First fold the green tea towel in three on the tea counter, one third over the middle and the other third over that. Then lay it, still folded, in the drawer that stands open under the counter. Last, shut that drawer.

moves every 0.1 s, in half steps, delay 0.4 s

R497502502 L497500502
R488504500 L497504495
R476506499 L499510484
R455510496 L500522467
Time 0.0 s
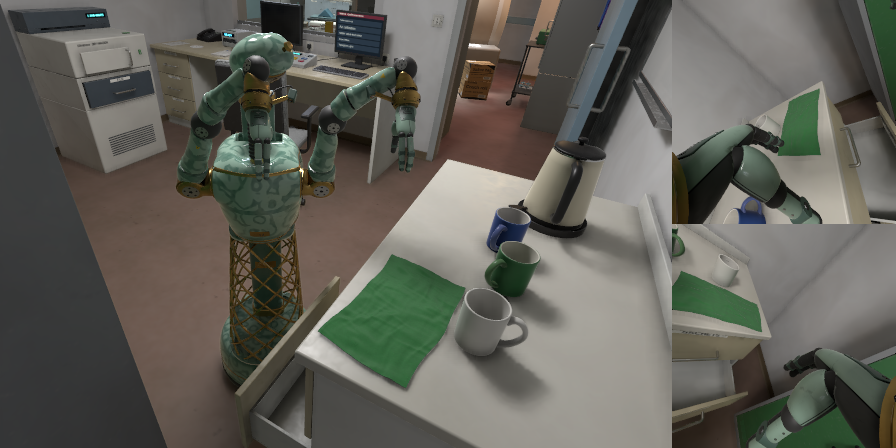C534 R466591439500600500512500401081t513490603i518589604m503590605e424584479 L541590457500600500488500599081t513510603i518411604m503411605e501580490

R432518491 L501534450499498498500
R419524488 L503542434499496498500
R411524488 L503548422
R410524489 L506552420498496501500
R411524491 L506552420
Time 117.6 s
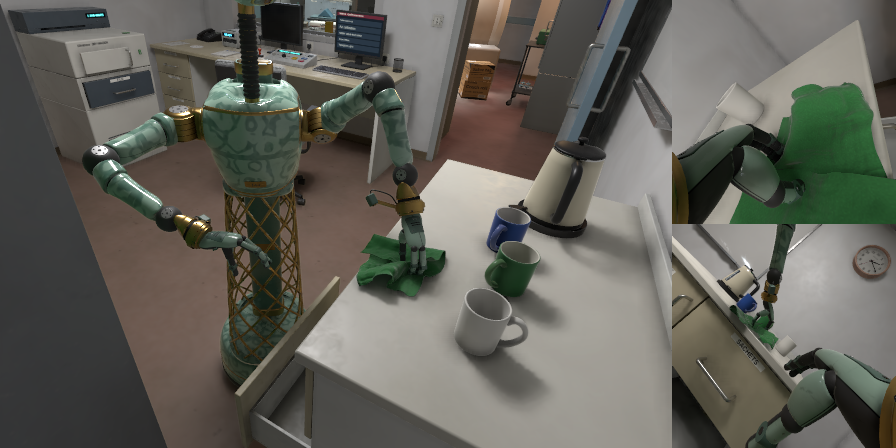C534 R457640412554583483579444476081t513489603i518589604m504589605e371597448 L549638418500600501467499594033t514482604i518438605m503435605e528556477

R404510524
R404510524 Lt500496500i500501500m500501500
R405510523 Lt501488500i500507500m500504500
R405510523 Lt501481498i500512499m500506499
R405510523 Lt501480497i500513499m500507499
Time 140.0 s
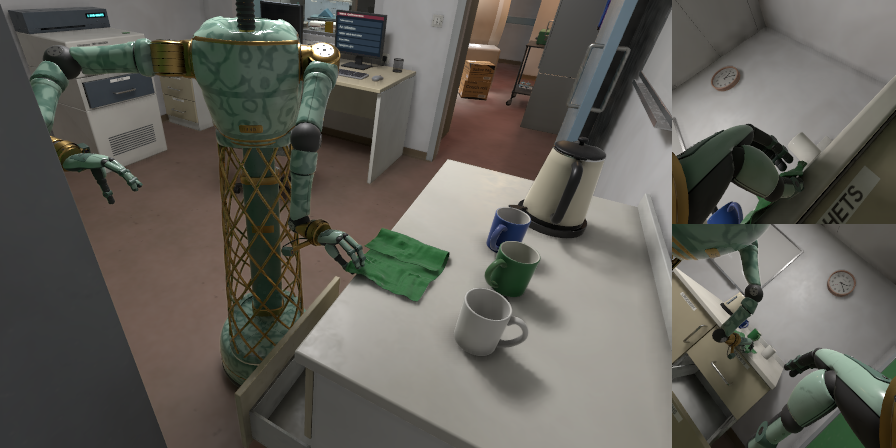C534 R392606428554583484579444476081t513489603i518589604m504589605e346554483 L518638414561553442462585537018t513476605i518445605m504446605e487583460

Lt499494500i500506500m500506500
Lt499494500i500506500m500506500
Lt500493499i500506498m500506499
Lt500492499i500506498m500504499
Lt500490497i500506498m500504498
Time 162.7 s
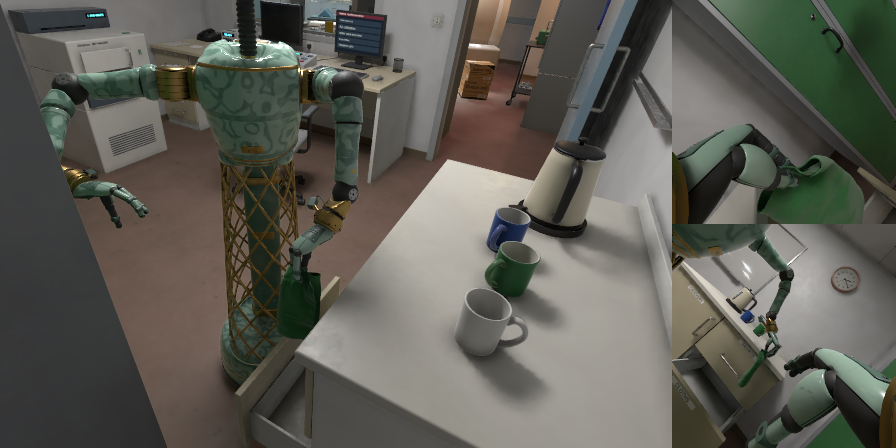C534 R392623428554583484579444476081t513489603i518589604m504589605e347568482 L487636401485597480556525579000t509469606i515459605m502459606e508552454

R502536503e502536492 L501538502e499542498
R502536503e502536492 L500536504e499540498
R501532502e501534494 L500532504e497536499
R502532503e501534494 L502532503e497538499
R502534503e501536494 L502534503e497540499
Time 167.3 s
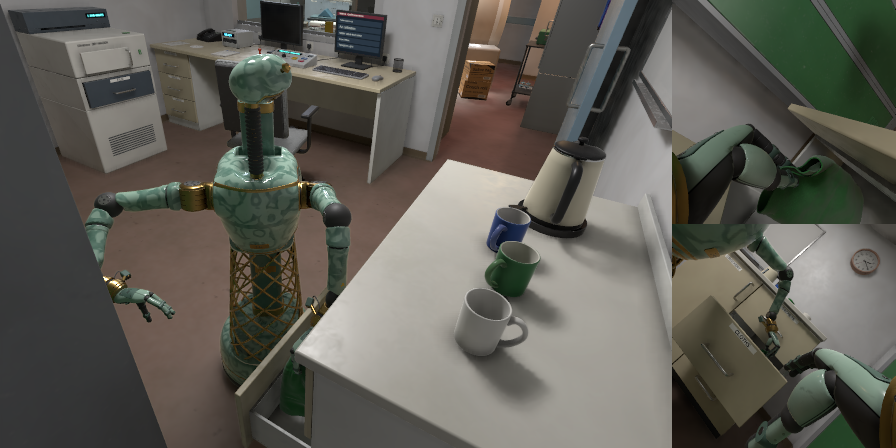C534 R392701428554583484579444476081t513489603i518589604m504589605e346649483 L487714402485597480556525579000t509469606i515459605m502459606e508631454

L496532493492498505500
L501536502490498506500
L513532520492500505500
L522526538493500504500
L527524547496500505500
L530526550500502504500
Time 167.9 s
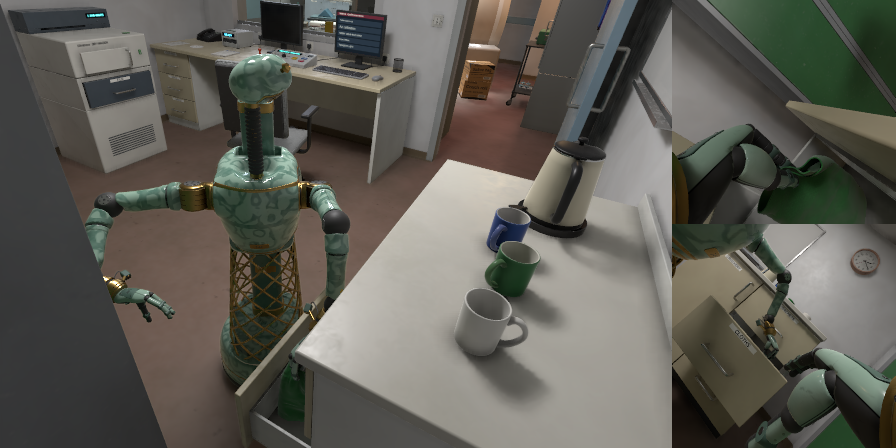C534 R392701428554583484579444476081t513489603i518589604m504589605e346649483 L486719400483596476555529578000t509469606i515459605m502459606e508636453

L531528549502504503500
L532530546
L530534543503504501500
L527538542504504502500
L526542538
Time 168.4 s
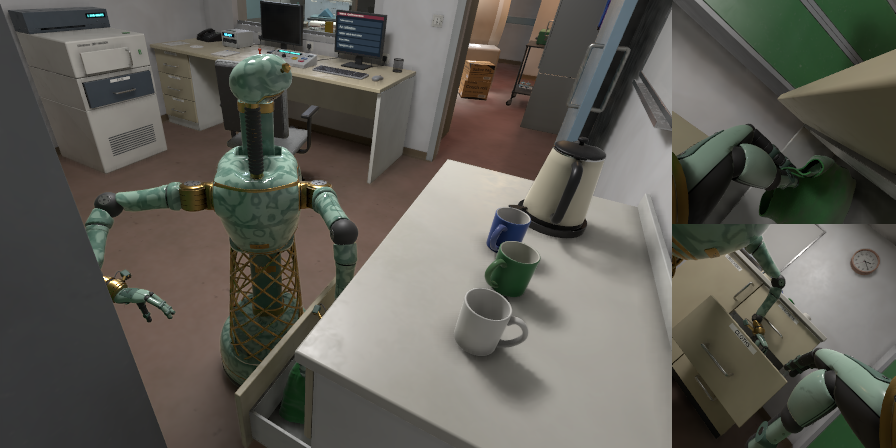C534 R392701428554583484579444476081t513489603i518589604m504589605e346649483 L492726409479594472554535577000t509469606i515459605m502459606e514643454

L525544532501502502500
L520546528501502502500
L517546523503502501500
L511546517503502501500
L506544510
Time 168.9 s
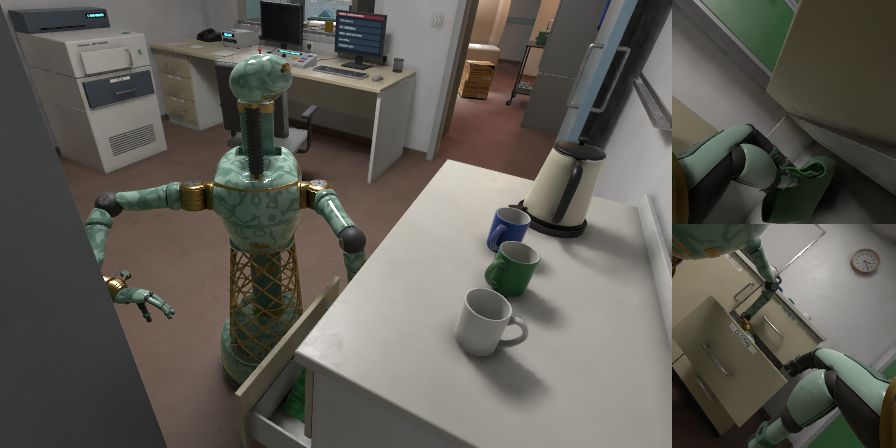C534 R392701428554583484579444476081t513489603i518589604m504589605e347649483 L500738421476594474555535576000t509469606i515459605m502459606e520654457

L507544507
L507542507501500502500
L504538507
L503530505500502500500
L502516503
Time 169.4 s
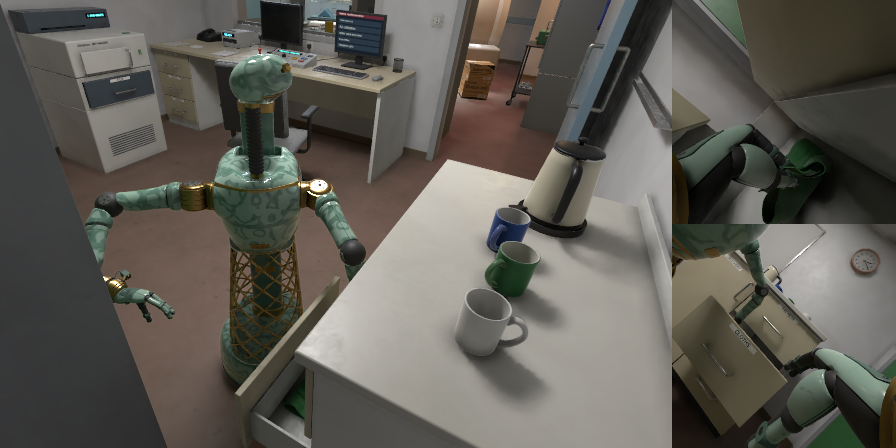C534 R392701428554583484579444476081t513489603i518589604m504589605e347649483 L503749425475594476556534575000t509469606i515459605m502459606e520665460

hold
hold
hold
hold
hold
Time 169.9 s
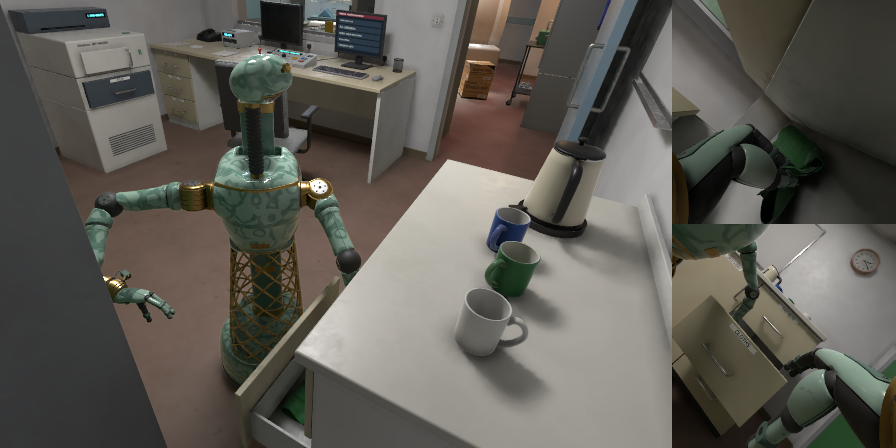C534 R392701428554583484579444476081t513489603i518589604m504589605e347649483 L505758427474594477557534575000t509469606i515459605m502459606e519675465

L502502499
hold
L500500500
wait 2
L500498504m502506497
L502498506t504483495i502508497m501504498
L503498505t504495498i502499500m501495499
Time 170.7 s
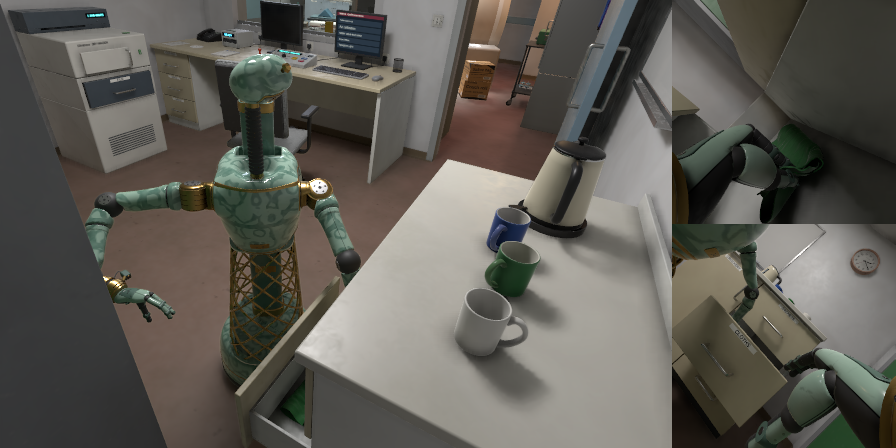C534 R392701428554583484579444476081t513489603i518589604m504589605e347649483 L505759426474594477557534575000t509469606i515459605m502459606e518676465

L503498505t503496498i502497500m500496499
L504500507t503505498i501487501m501488499
L504500507t503498499i501492501m500496500
L502498506t502507499i501487498m500491500
L502498506t500503500i500495499m500498500
L505496511502500499500t500511500i500490500m500490500
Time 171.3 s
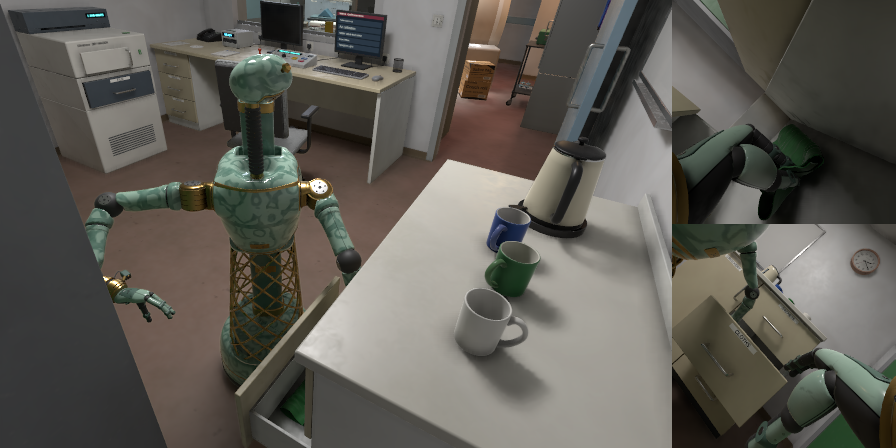C534 R392701428554583484579444476081t513489603i518589604m504589605e347649483 L505758427474594477557534575000t511470605i517458605m503455605e519675465

L507494515503500498500t500504500i500497500m500496500
L509492518507500496500t500508500i500493500m500492500
L511492521511500491500t500503500i500497500m500497500
L511490521511500491500t500505500i500495500m500495500
L509492518508502495500
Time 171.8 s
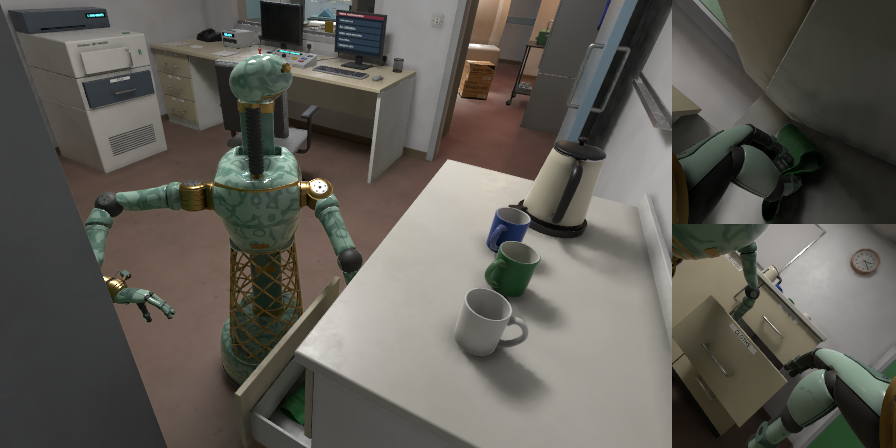C534 R392701428554583484579444476081t513489603i518589604m504589605e347649483 L506758429474594477557533575017t513475604i518445605m504446605e520674465

L508496512505502497500m500498500
hold
hold
hold
L497486502502498499500i500501500m500501500
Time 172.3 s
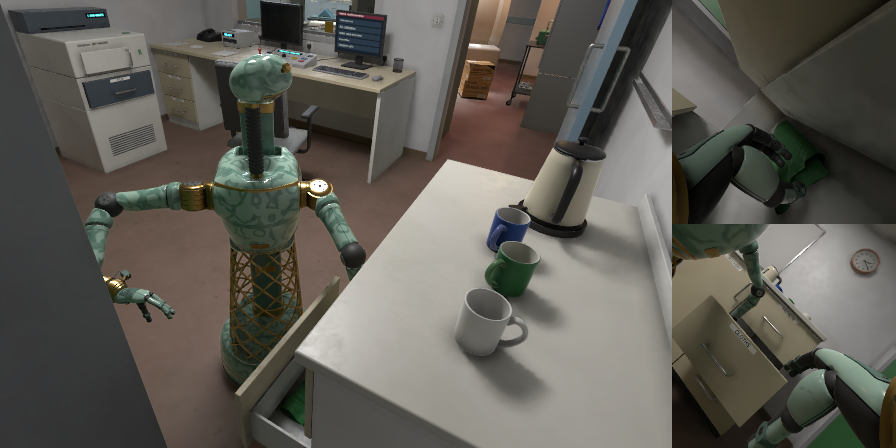C534 R392701428554583484579444476081t513489603i518589604m504589605e347649483 L509756434480597485559524577032t513483604i518438605m503438605e521668462

L496468500503496498500t500498500i500502500m500502500
L493450500505496497500t500495500
L490434499505494497500t500497500i500502500m500503500
L488428500505494497500t500497500m500501500
L489432502505494497500t500494498i500505499m500503499
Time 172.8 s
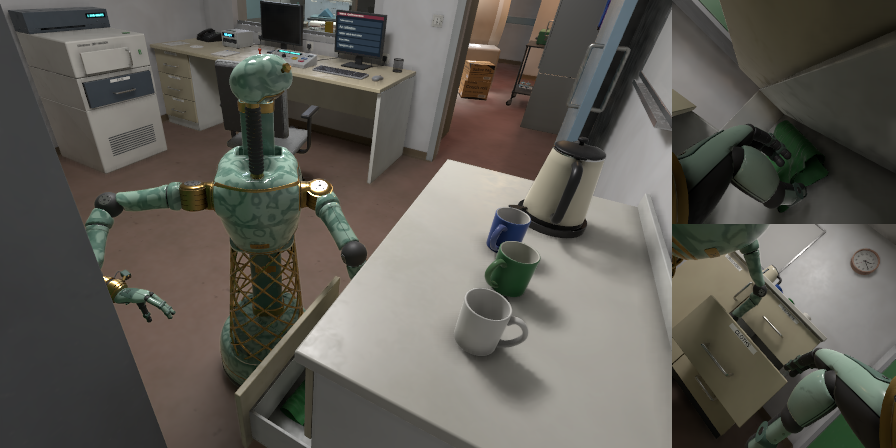C534 R392701428554583484579444476081t513489603i518589604m504589605e347649483 L509753435482597487559522578033t513484604i518438605m503438605e522665461

L494446502505496497500t500499500i500500501m500501500
L496462500503498498500t500495500i500503500m500502500
L498482501t500501500i500499500m500500501
L498496501t500503501
Li500499500
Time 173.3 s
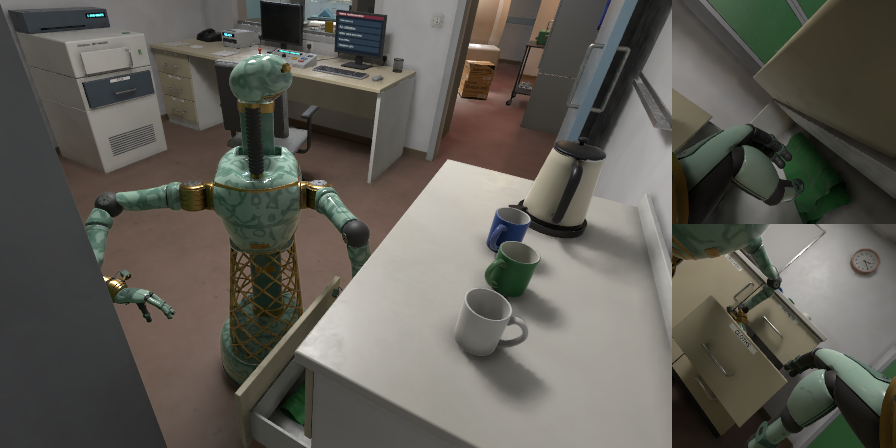C534 R392701428554583484579444476081t513489603i518589604m504589605e347649483 L506734434487599491555515582023t513477603i518442605m503441605e521642457

L501500502
L501498502t500501500i500501501
L498486501500498500500
L494470502500496500500t500498500i500502500m500502500
L487446501500496500500t500494499i500502499m500503499
L482428502500494500500t500496500i500503500m500504500
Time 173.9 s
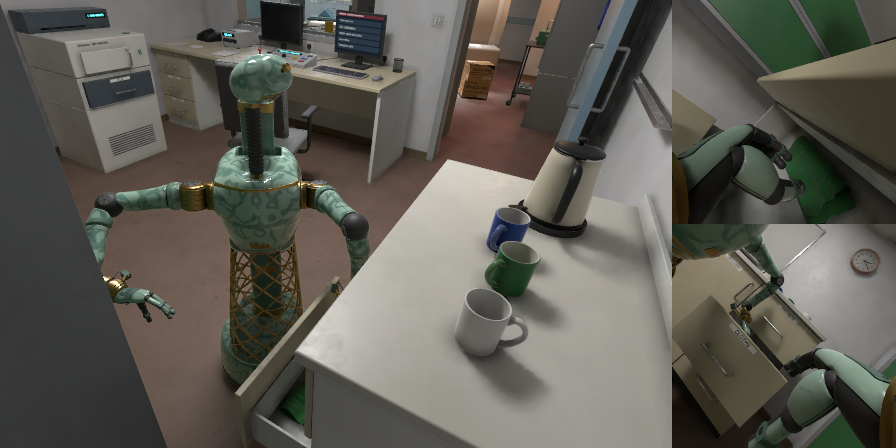C534 R392701428554583484579444476081t513489603i518589604m504589605e347649483 L506732434487599492555514583026t513480605i518441605m503441606e520639457

L481416503500492500500t500496499i500503499m500502499
L477412501499492498500t500498500i500502500m500503500
L465424497496494491500m500501500
L451442494493494481500t500495499i500503500m500502500
L447468491490496473500t500501500i500499500m500501500
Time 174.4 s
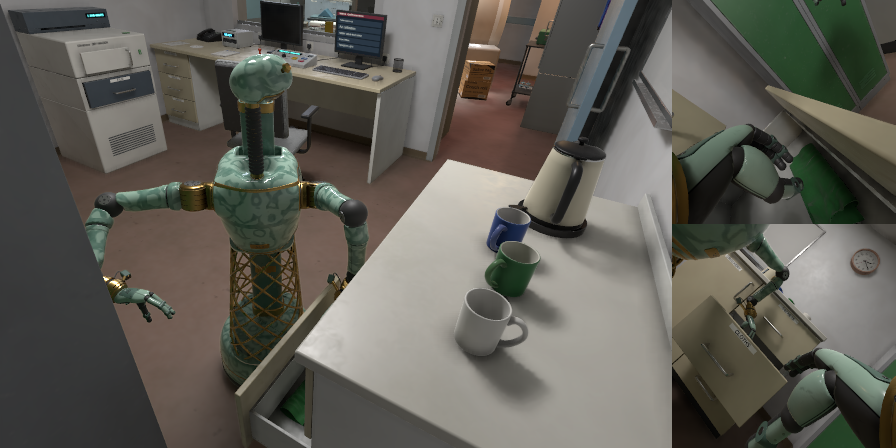C534 R392701428554583484579444476081t513489603i518589604m504589605e347649483 L503720434488599491552514585020t513476604i518444605m503444605e518628459

L451492491489498471500t500496499i500503499m500502499
L472502497493498481500t500501501i500501500m500501500e457500499
R501498502 Lt500497500i500502500e533498503
Lt500493498i500505499m500502499e560498504
Lt500501500i500500501m500501500e560502504
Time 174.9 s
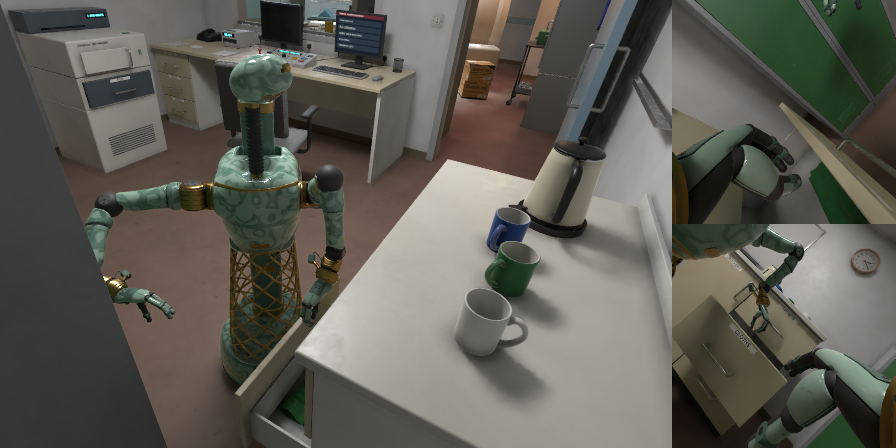C534 R392701428554583484579444476081t513489603i518589604m504589605e347649483 L492702433503599486548511587013t513472604i518447605m504447605e498609464

Li500499501e555506505
L494500499499500498500t500504501m500499501e540508503
L475502495494500487500m500500501e469504492
L461504494492500477500e408502486
L472502497494500483500m500501500e446504490
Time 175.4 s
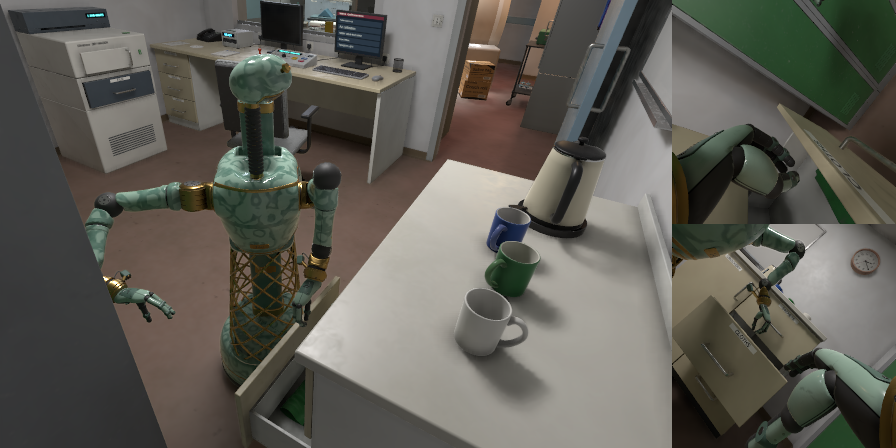C534 R392701428554583484579444476081t513489603i518589604m504589605e347649483 L489703432511598483548510587008t513470603i518450605m504449605e505609465

L491500501e519510493
Li500501500e553514494
L506502501500500500500e554516496
L493502497498500494500i500502499m500501499e523516492
L470502493493498481500t500495499i500504499m500503499e450510485
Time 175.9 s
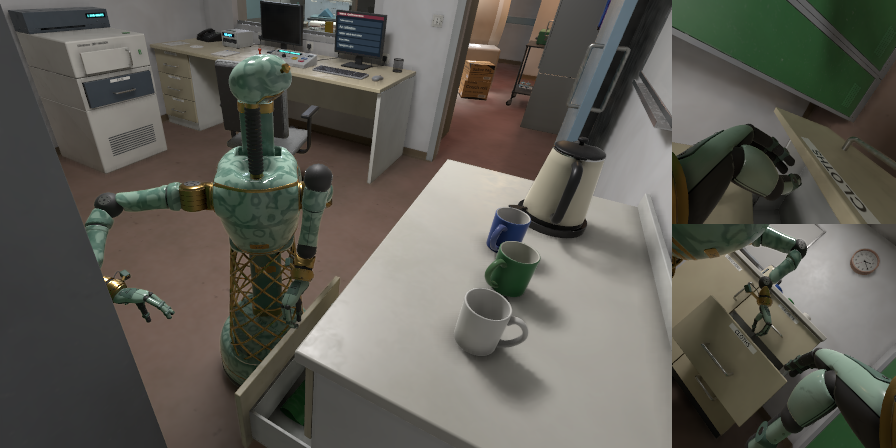C534 R391701428554583484579444476081t513489603i518589604m504589605e346649483 L483703430523595479549507587011t513472604i518448606m504449606e495609464

L452504492489498471500t500501500i500501500m500501500e396508486
L447504491488498467500t500497499i500502499m500501500e393514492
L457504492490498473500t501493498i500505498m500502499e432522494
L480504499494500487500t501488496i499508497m500504498e499526484
Le546530475
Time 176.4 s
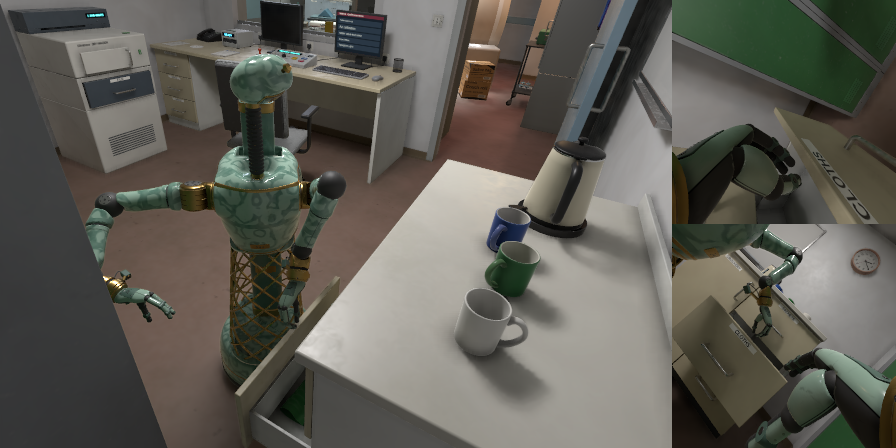C534 R392701428554583484579444476081t513489603i518589604m504589605e347649483 L481703430529593477549506587009t513472604i518451605m504450605e500613461

L504500502t499506502i500495502m500498501e562534474
Le563542479
Le559546484
L489504498497498492500t500501500i500499500e516544485
L470512493493498478500t501495499i500504499m500502500e450540485
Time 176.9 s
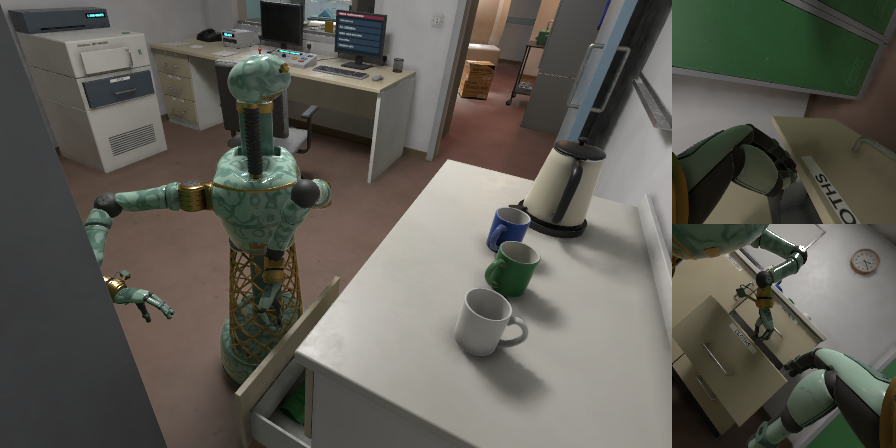C534 R392701428554583484579444476081t513489603i518589604m504589605e346649483 L472704428547584471549503587000t513464602i517456603m504454603e490618458

L461530494491500475500t500499500i500501500m500499500
L471552499493500485500t500496499i500502499m500501499
L487566501497500495500t500499501i500503501m500504500
L497568502i500503501m500504501e478562495
L509554499t500499501i500503501e504552495
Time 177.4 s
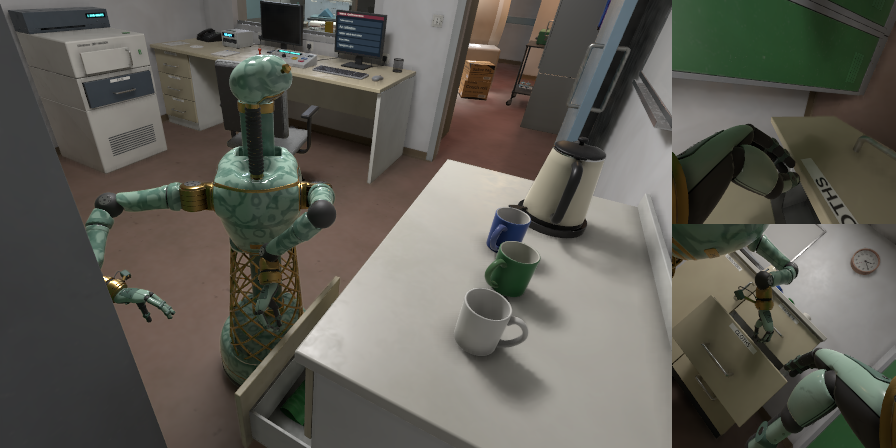C534 R392701428554583484579444476081t513489603i518589604m504589605e346649483 L470705427553579470548501588005t513469603i517452605m504451605e496630453

L522532490t500497500i500504499m500504500
L538514481t500498500i500502499m500501499
L550504475t500496498i500505498m500502499
L558500472t500496499
L565498468t500497499i500504499
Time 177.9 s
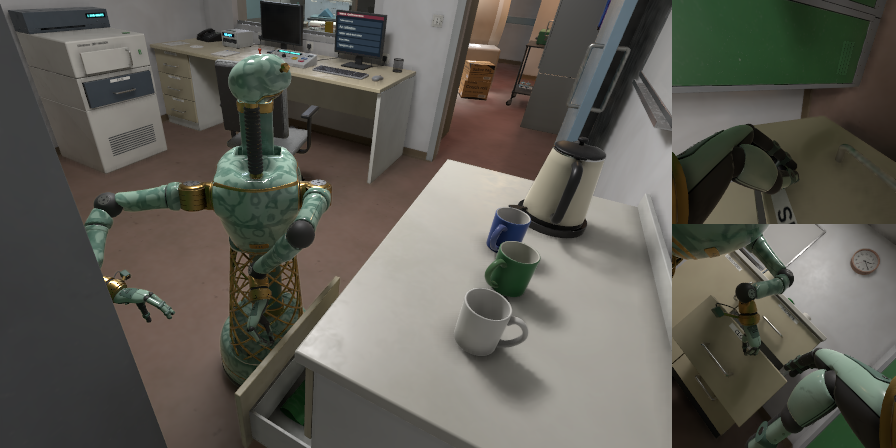C534 R392701428554583484579444476081t513489603i518589604m504589605e346649483 L466721426559574468548500588000t513467604i517455606m504455605e486645451

L565498468
L564498466
L562498467
L563498469e540494507
L562500467e540502507
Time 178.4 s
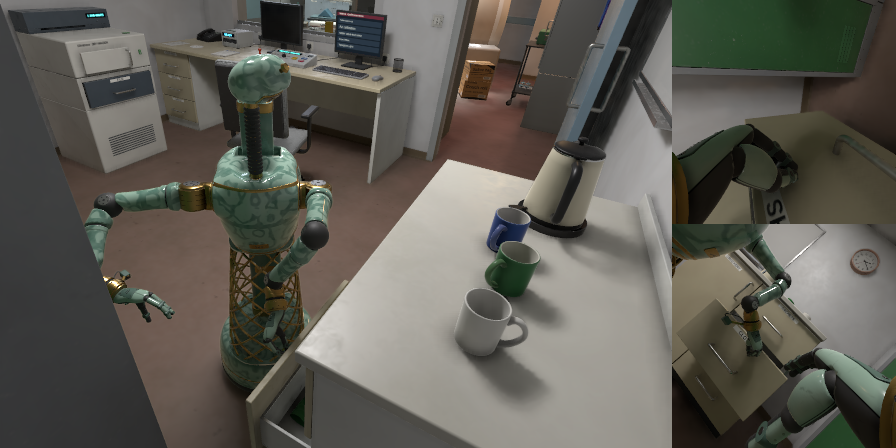C534 R392701428554583484579444476081t513489603i518589604m504589605e346649483 L479723419559574468548500588000t512465604i518458605m504457604e496643450

L562500467
L560500471
L555500474
L544498479
L529498486
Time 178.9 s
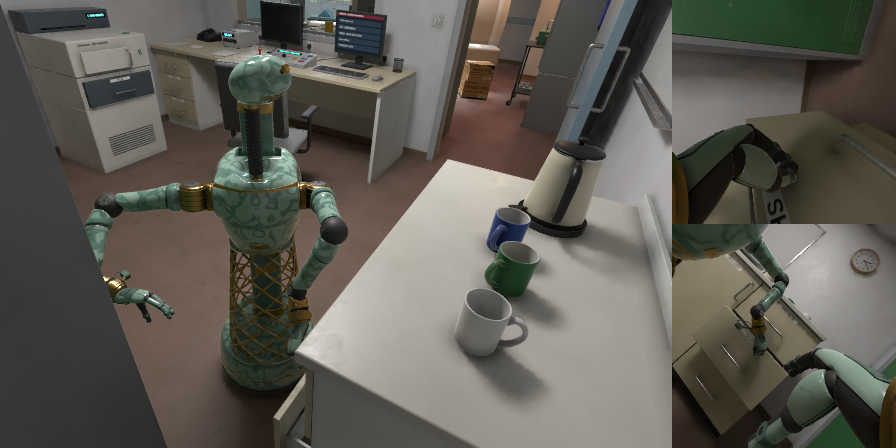C534 R392701428554583484579444476081t513489603i518589604m504589605e346649483 L497722409559574468548500588000t512465604i518458605m504458604e508640452

L520500490
L521500492
L519500493
L517500494
L514500496
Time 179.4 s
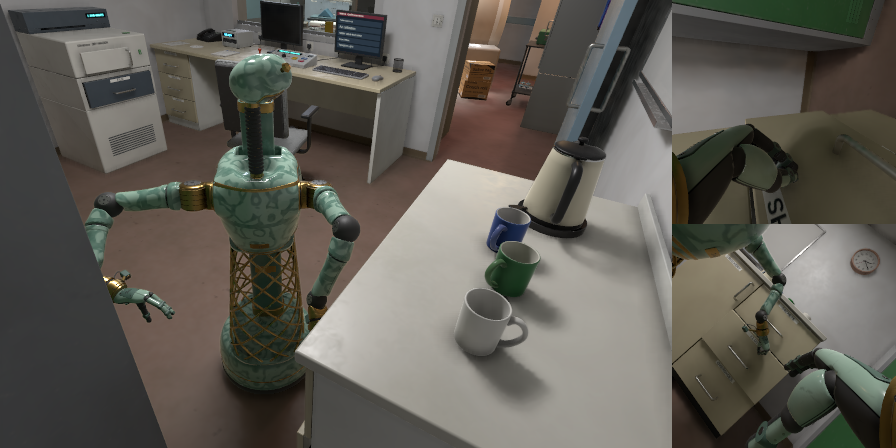C534 R392701428554583484579444476081t513489603i518589604m504589605e347649483 L510722402559574468548500588000t512466604i518458605m504458604e515640454

hold
hold
L508498497
L509498499
hold
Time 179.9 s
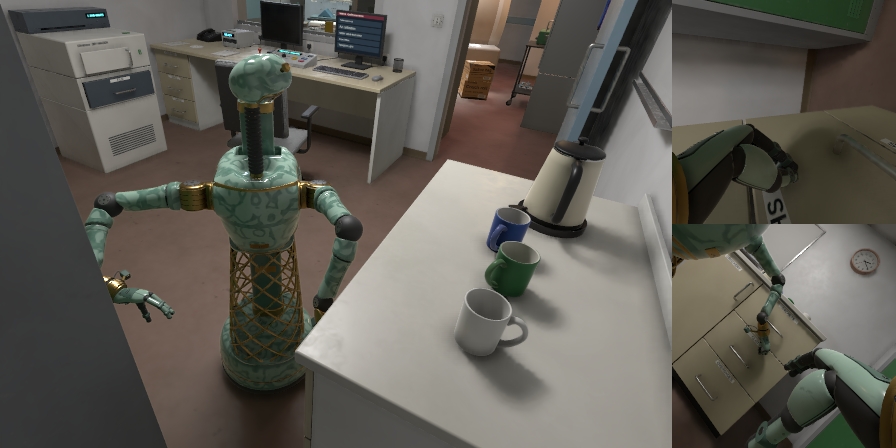C534 R391701428554583484579444476081t513489603i518589604m504589605e346649483 L513722400558574468549500587000t512466604i518458605m504458604e516640455

hold
L499498506i499502499m500499501
L488496510t501500500i500499500m500496502
L470494517t500507500i500491501m500491501
L456492524t500504500i500494500m500494500
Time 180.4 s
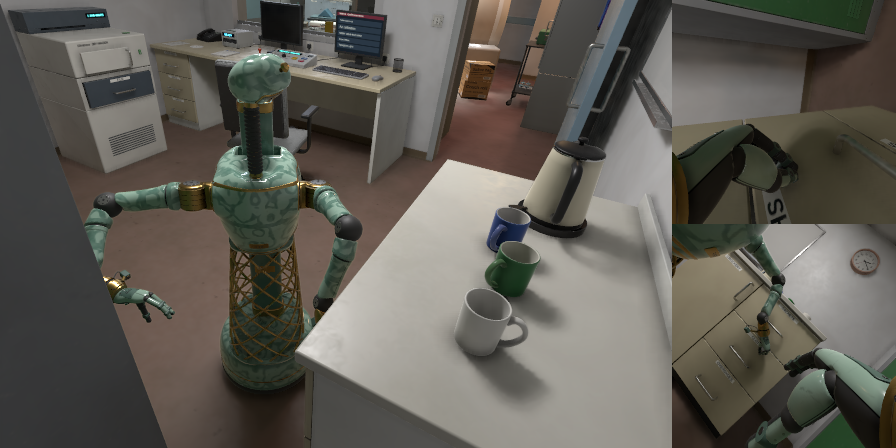C534 R392701428554583484579444476081t513489603i518589604m504589605e347649483 L513722400558575468549500587000t512466604i518458605m504458604e516640455

L451492527t500511500i500488500m500489500e480496494
L453492527t500503500i500496499m500497500
L458494527t500510500i500490499m500491500
R506498501 L461494525t500504500i500497500m500497500
L468494520t500511500i500489500m500489500
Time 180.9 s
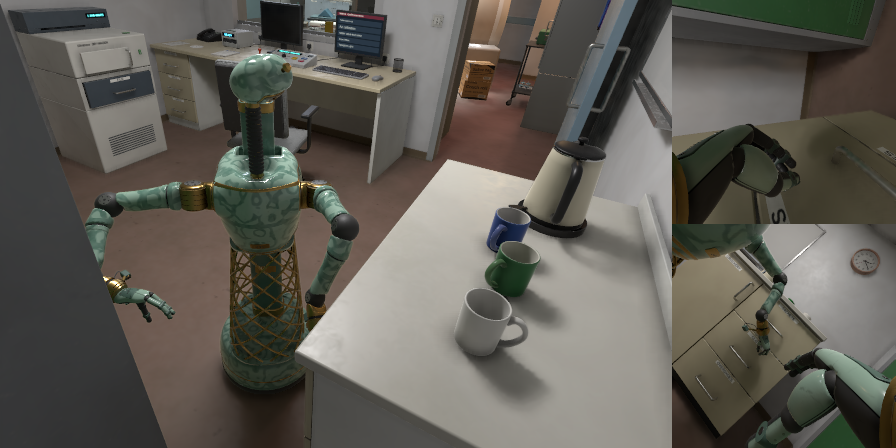C534 R392701428554583484579444476081t513489603i518589604m504589605e347649483 L505721405559574468548500588009t512471604i518450606m504449605e512639454

L476496515t500509500i500491500m500491500
R501498502 L487498509
Li500497500
hold
hold
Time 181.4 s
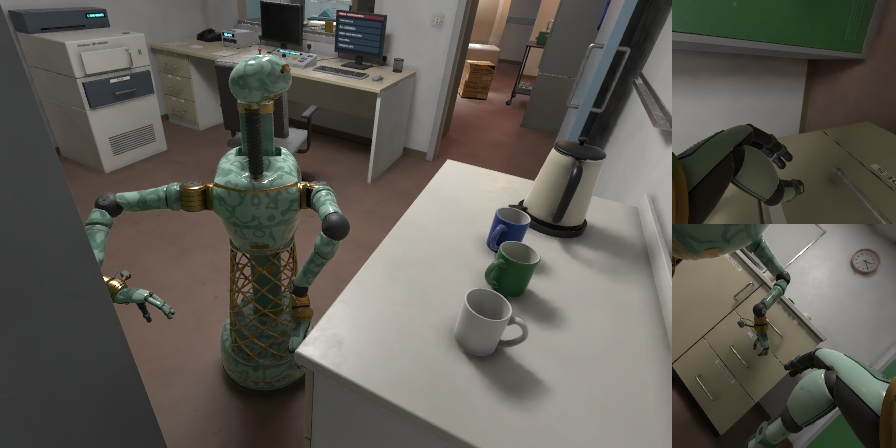C534 R392701428554583484579444476081t513489603i518589604m504589605e346649483 L495719410559574468548500588029t512481604i518439605m504439605e507637453

hold
hold
hold
hold
hold
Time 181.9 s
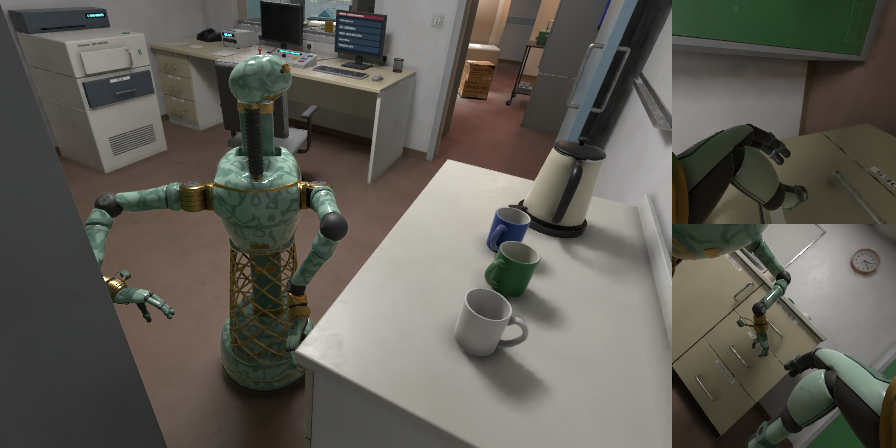C534 R392701428554583484579444476081t513489603i518589604m504589605e346649483 L494719411559574468548500588039t512486604i518434605m504434605e506637452

hold
hold
hold
hold
hold
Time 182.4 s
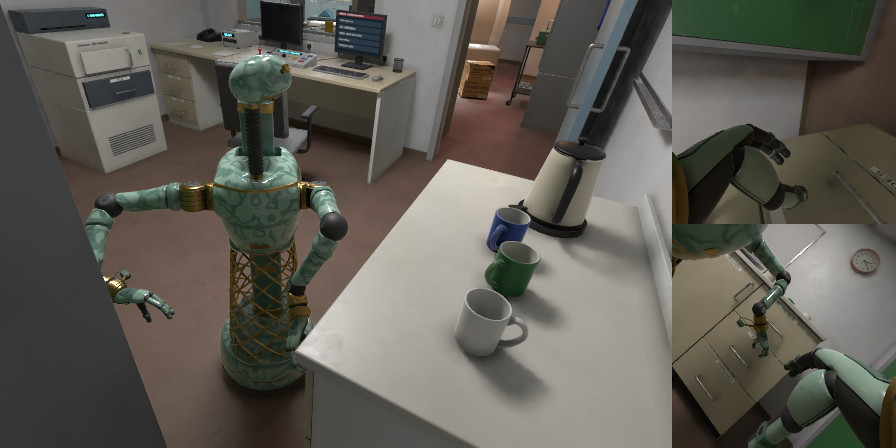C534 R392701428554583484579444476081t513489603i518589604m504589605e346649483 L494719411559574468548500588039t512486604i518434605m504434605e506637452

done
